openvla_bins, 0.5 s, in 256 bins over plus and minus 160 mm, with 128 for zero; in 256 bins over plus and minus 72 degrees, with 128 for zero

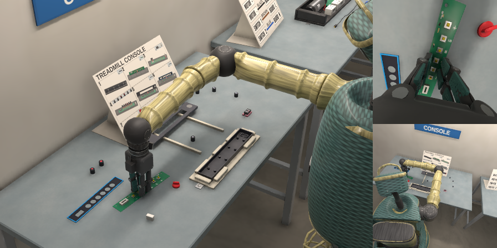R -153 211 1707, 0 82 57, 75 37 -54, 24. Base. Camera 1171, 0 -82 -57

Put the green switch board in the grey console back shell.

128 126 127 128 128 128 0 128 128 128
